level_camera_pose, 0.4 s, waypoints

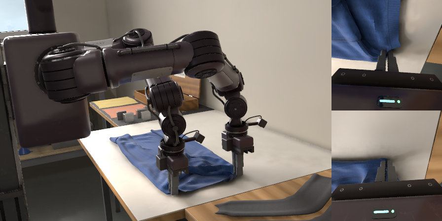R 191 469 1121, 0 100 0, 38 0 -93, 3. L -13 471 1026, -5 99 12, 38 13 -92, 4. Base. Camera 1307, -2 22 97, 100 8 0
R548617530500600500538500407003 L497618507495599512538513408004 B500500500

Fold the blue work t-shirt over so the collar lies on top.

R548617530500600500538500407005 L496618507495599512538513408007
